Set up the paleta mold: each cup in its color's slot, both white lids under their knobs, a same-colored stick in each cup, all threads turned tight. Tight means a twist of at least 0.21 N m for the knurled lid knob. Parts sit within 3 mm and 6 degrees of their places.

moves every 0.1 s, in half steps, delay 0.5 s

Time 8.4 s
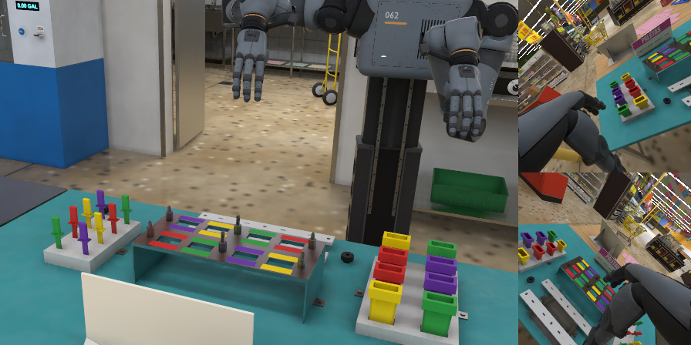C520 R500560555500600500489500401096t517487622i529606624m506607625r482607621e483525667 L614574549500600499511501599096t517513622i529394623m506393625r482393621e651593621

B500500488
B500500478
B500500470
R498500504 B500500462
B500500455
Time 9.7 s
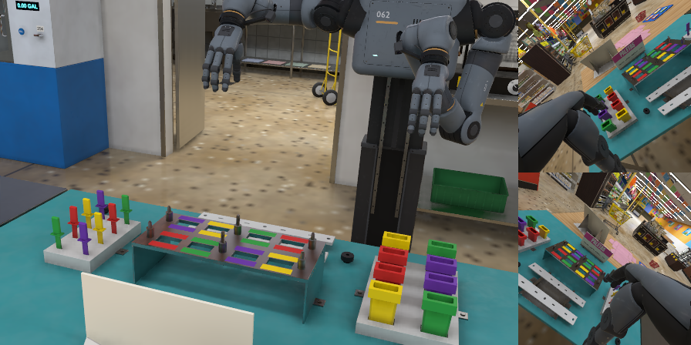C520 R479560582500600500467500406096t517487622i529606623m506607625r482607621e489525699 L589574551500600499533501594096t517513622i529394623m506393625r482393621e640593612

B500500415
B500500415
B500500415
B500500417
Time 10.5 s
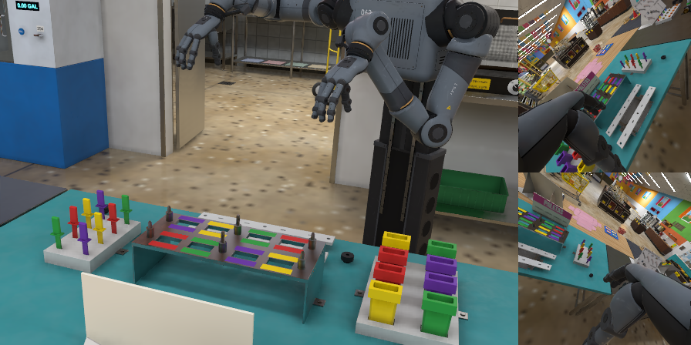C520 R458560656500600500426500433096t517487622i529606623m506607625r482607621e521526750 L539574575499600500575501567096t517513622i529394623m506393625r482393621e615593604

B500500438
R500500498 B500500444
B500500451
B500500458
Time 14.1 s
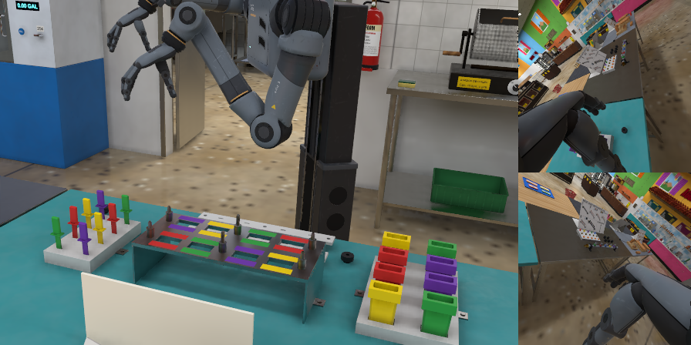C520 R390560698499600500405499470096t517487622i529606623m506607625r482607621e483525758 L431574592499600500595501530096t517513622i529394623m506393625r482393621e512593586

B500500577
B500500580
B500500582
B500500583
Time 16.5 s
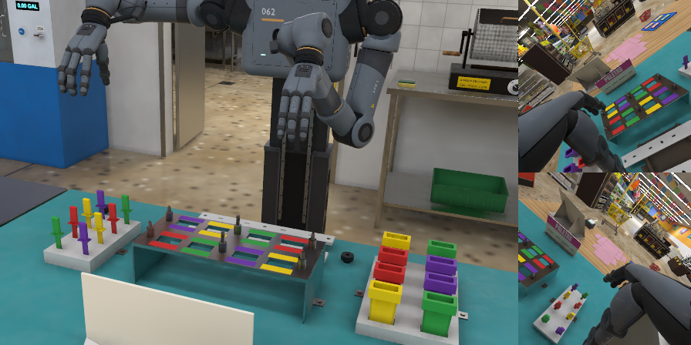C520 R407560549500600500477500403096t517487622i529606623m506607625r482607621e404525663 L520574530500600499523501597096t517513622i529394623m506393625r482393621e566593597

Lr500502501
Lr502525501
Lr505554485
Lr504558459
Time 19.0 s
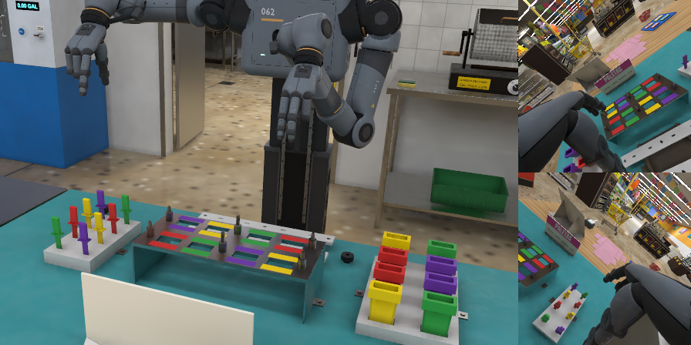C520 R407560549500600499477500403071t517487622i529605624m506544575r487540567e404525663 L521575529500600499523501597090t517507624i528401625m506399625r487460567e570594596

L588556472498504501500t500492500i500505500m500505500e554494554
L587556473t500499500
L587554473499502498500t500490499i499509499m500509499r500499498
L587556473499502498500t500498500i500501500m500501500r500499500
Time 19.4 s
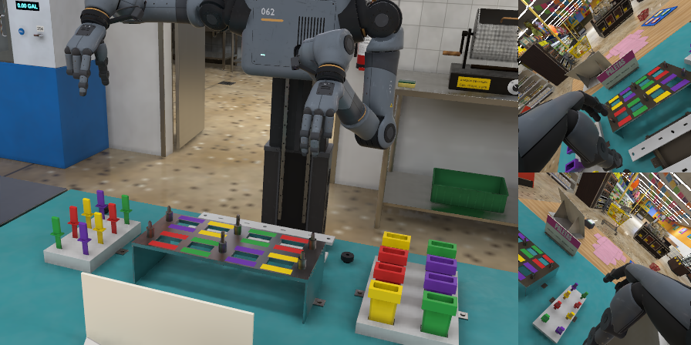C520 R407560549500600499477499403071t517487622i529605624m506544575r487540567e404525663 L539586523500600500526500597059t517492624i527418625m506417625r487460567e589594602

L582558474500504500500t500491498i500504499m500504499r500500499
L576560476t500503500i500497500m500497500r500500501
L566560480499502498500
L553560485499502498500r500500501
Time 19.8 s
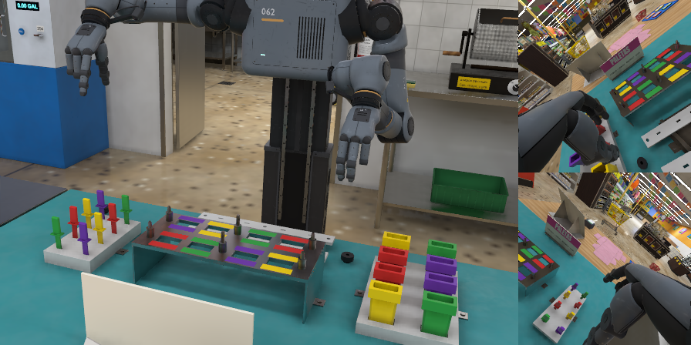C520 R407560549500600499477499403071t517487622i529605624m506544575r487540567e404525663 L558598517500600499528501596045t517485624i526424625m506423624r487460566e599593612

L538554490
L521542494
L506528498
L500514500
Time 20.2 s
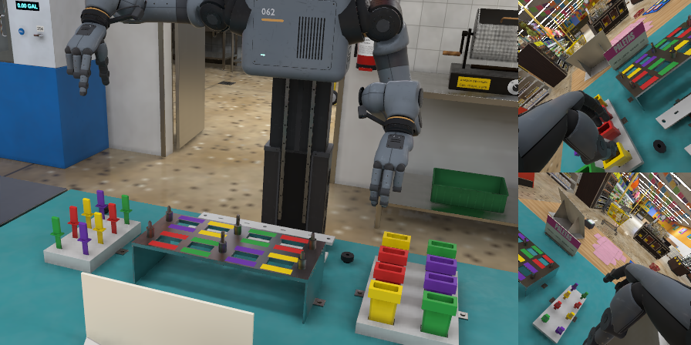C520 R407560549500600499477499403071t517487622i529605624m506544575r487540567e404525663 L573610513500600500530500595040t517481623i526425624m506424624r487459566e605590617

hold
hold
hold
hold
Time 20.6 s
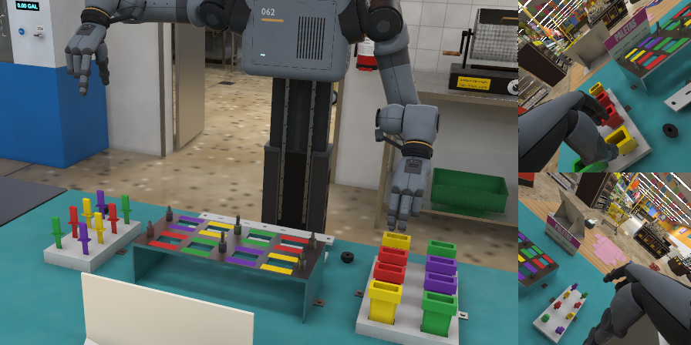C520 R407560549500600499477500403071t517487622i529605624m506544575r487540567e404525663 L580620511500600499531501595045t517484624i526423624m506422624r487460567e607590619

L501510502
L501522504
L501530504
L501534502t500496500i500502500m500502500
L500528500t500494500i500504500m500504500
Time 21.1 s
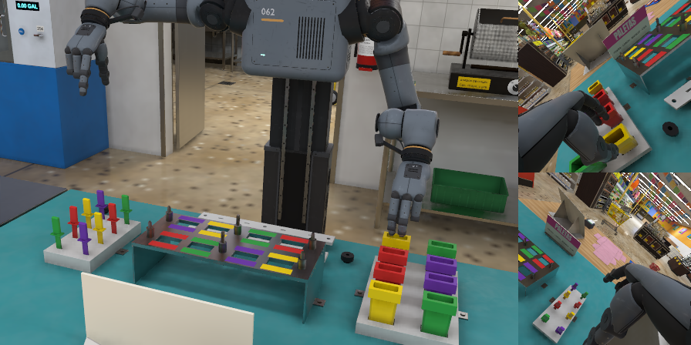C520 R407560549500600500477500403071t517487622i529605624m506544575r487540567e404525663 L580621511500600499531501595045t517484624i526423624m506422624r487460567e606590619

L500520500t500494500i500504500m500504500
L500510500t500495500i500504500m500504500
L500504500t500496500i500504500m500504500
Lt500496500i500504500m500504500
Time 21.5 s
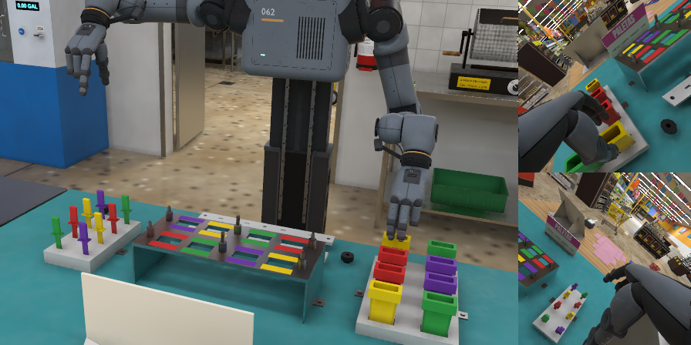C520 R407560549500600499477500403071t517487622i529605624m506544575r487540567e404525663 L580627511500600499531501595044t517483624i526423624m506423624r487460567e606590621

Lt500496500i500504501m500504501
Lt500499499i500499500m500499500
Lt500493498i500502499m500502499r500500499
Lt501487497i500505498m500505498r500500497
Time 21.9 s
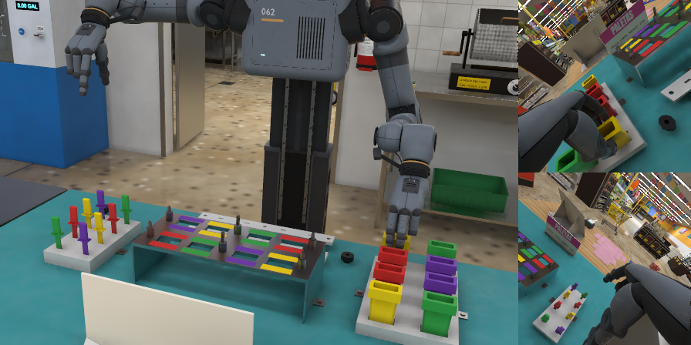C520 R407560549500600500477500403071t517487622i529605624m506544575r487540567e404525663 L580630511500600499531501595033t517477624i526428624m506427624r487460567e605590621

Lt501485496i499508498m500507497
L500498500m500507498r500500497
L500484500m500507498r500500497
L500468500r500500497
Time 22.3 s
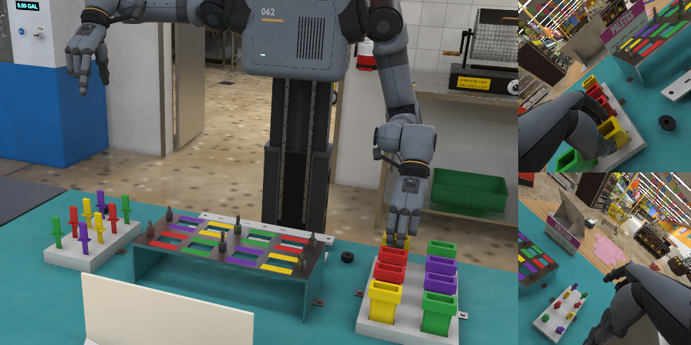C520 R407560549500600499477500403071t517487622i529605624m506544575r487540567e404525663 L580630511500600499531501595030t517476624i526429625m506429625r487460567e605590621

L500454500r500500497
L494444499
L467440498r500499497
L439442498
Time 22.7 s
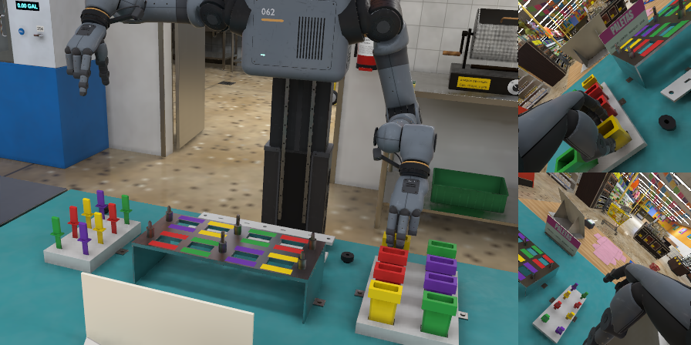C520 R407560549500600500477500403071t517487622i529605624m506544575r487540567e404525663 L580628511500600499531501595027t517473623i526430624m506430624r487459562e605590621

L416446499
L405452498r500499499
L399458497
L398462498
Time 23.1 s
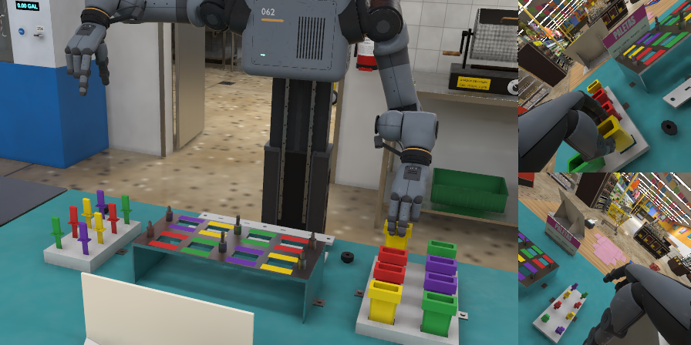C520 R407560549500600499477500403071t517487622i529605624m506544575r487540567e404525663 L579619511500600499531501595027t517473623i526430624m506430624r487459559e606590619

L398466498
L398466498e460504445
L397466497e469498437
L397468497e464494434
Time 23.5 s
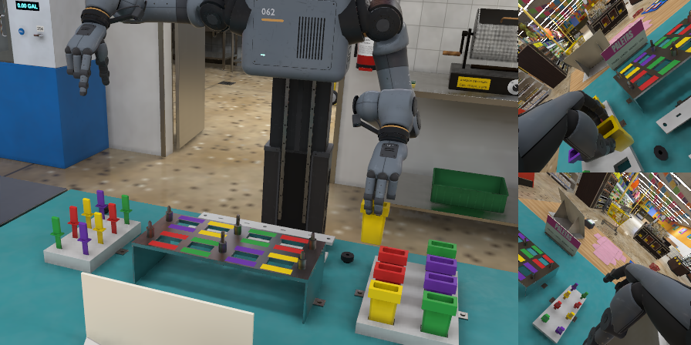C520 R407560549500600500477500403071t517487622i529605624m506544575r487540567e404525663 L558607511500600499531501595027t517473623i526430624m506430624r487458557e599593610

L395468498e467488429
L395468498e473480419
L398468498e471476418
L398470498e464470418
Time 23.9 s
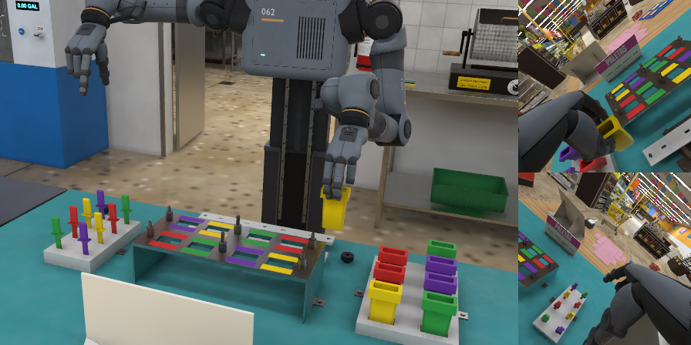C520 R407560549500600499477499403071t517487622i529605624m506544575r487540567e404525663 L535599510500600499531501595027t517473623i526430624m506430624r486458557e591593597

L398474498e461464421
L399480497e464456421
L403496499500500503500e465456433
L413512499e468458446
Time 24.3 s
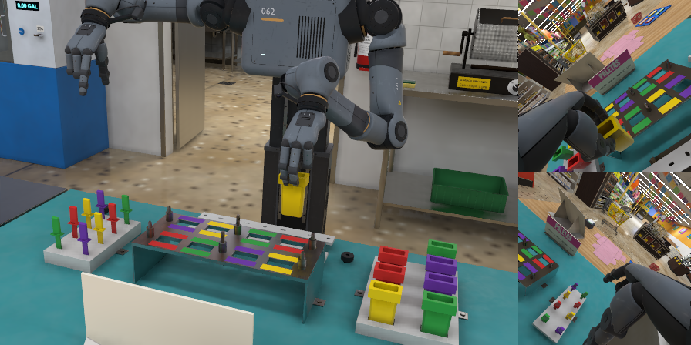C520 R407560549500600500477500403071t517487622i529605624m506544575r487540567e404525663 L516593510501600499531501595027t517473623i526430624m506430624r486458557e583590581

L436534498e477476472
L460546499e491488486
L483544501e505498496
L497530500
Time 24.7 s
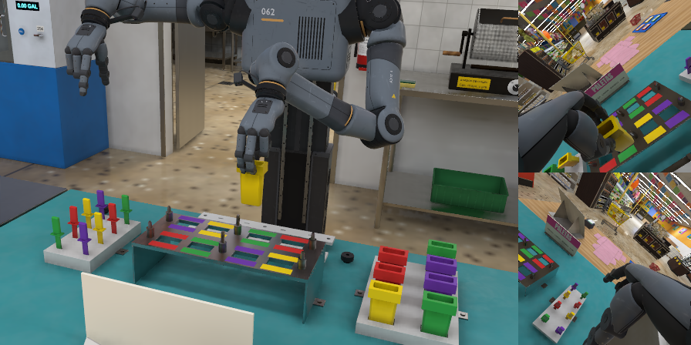C520 R407560549500600499477499403071t517487622i529605624m506544575r487540567e404525663 L494589510501600499531501595027t517473623i526430624m506430624r486458557e575581564

L501516502
hold
hold
hold
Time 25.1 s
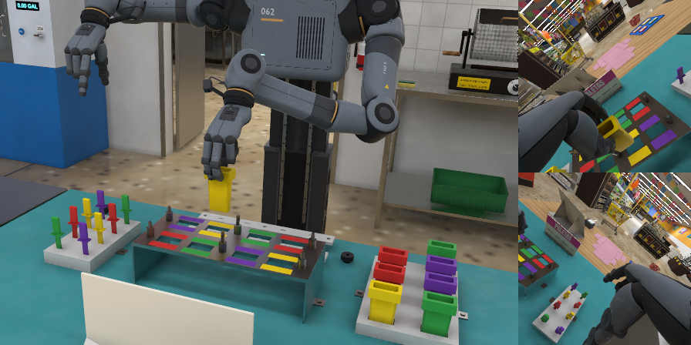C520 R407560549500600500477500403071t517487622i529605624m506544575r487540567e404525663 L481596510500600499531501595027t517473623i526430624m506430624r486458557e572577559

hold
hold
hold
hold
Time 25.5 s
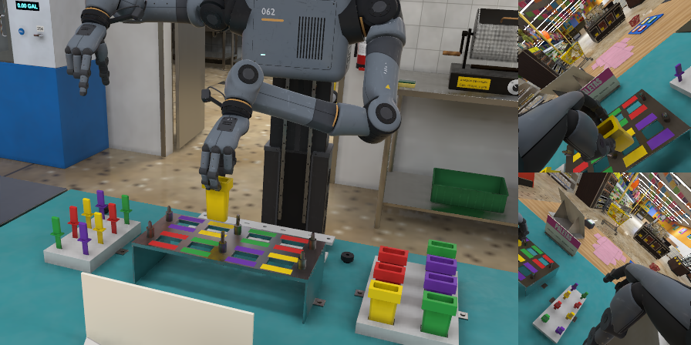C520 R407560549500600500477500403071t517487622i529605624m506544575r487540567e404525663 L481599510500600499531501595027t517473623i526430624m506430624r486458557e573577560

L502512499497500500500t502487497i499508498m500508497
L503526500494502499500
L503542500
L503552500498500501500
L501560502
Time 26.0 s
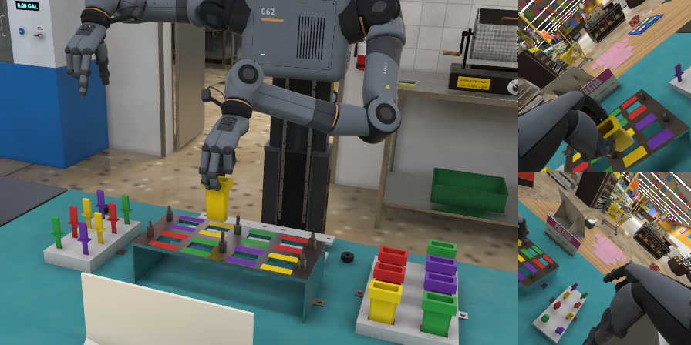C520 R407560549500600500477500403071t517487622i529605624m506544575r487540567e404525663 L481599510499600499531501595027t517473623i526430624m506430624r486458557e573577560

L501562502
L500558500
L501556502
L500544500e504504505
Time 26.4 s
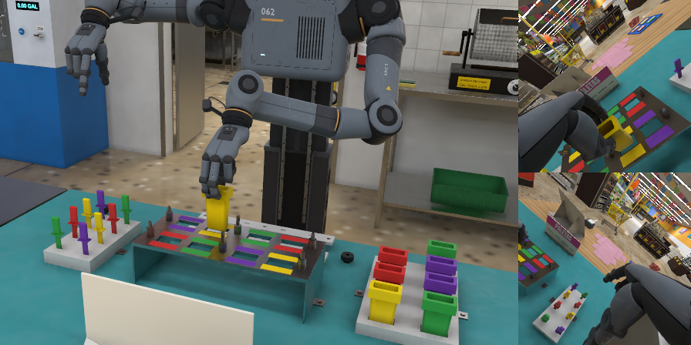C520 R407560549500600499477500403071t517487622i529605624m506544575r487540567e404525663 L482607509500600497532503595027t517474623i526430624m506430624r486458557e575579562

L500528500e503500500
L500512500
L503504500
hold
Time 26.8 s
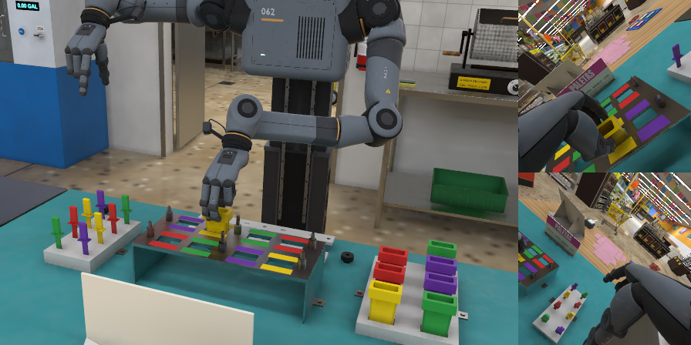C520 R407560549500600500477500403071t517487622i529605624m506544575r487540567e404525663 L482620510499600497532503595027t517474623i526430624m506430624r486458557e575582566

hold
Lt501490498i500506499m500505499
Lt500496500i500502500m500502500
Lt500501500i500499500m500499500
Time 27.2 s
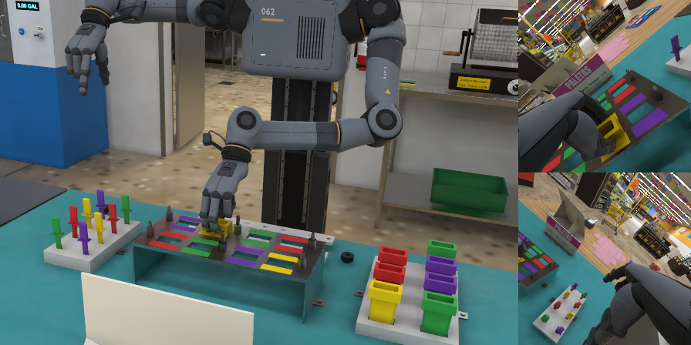C520 R407560549500600499477500403071t517487622i529605624m506544575r487540567e404525663 L482624510499600496532504595027t517474623i526430624m506430624r486458557e576582566

Lt500501500i500499500
Lt500502500i500498500m500498500
Lt500502500i500498500m500498500
Lt500508500i501494500m500494500r500501501
Lt500510500r500501505
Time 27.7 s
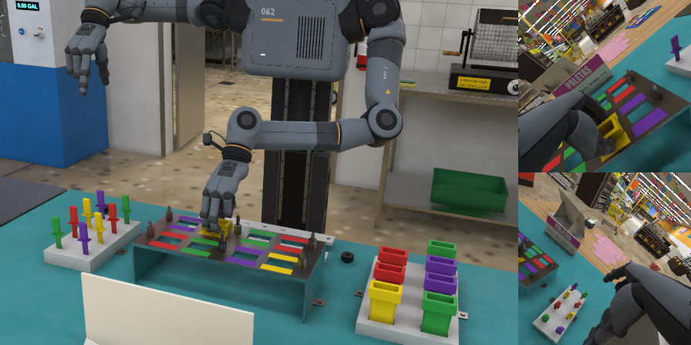C520 R407560549500600499477500403071t517487622i529605624m506544575r487540567e404525663 L482624510499600497532504595030t517475624i526429624m506429624r486458557e576582566

Lt499510500i500497500r500502506
Lt499507500r500501506
Lr500501505
Lt500501500
L500496500t500497500r500500502
L500484500
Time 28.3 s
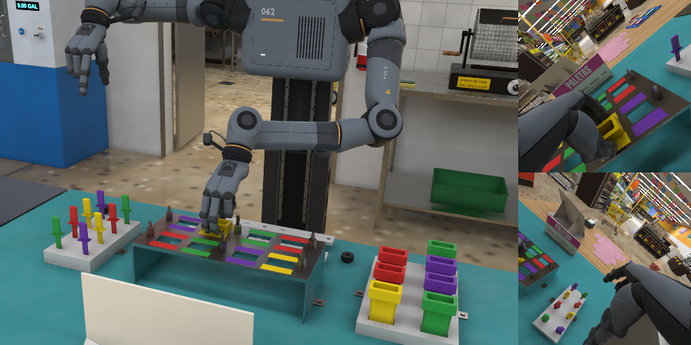C520 R407560549500600499477500403071t517487622i529605624m506544575r487540567e404525663 L482624510499600497532503595043t517483623i526423624m506423624r487459560e576582566

L502468499
L510446497
L525430495t500499500
L552434491
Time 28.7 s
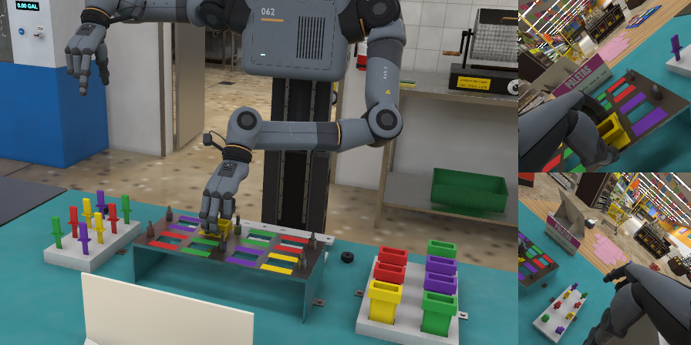C520 R407560549500600500477500403071t517487622i529605624m506544575r487540567e404525663 L482624510499600497532503595048t517487623i526423624m506423624r487460566e576582566

L579450487e563494498
L598472484e579496505
L604490482502500499500e584496514
L605502483e583494522
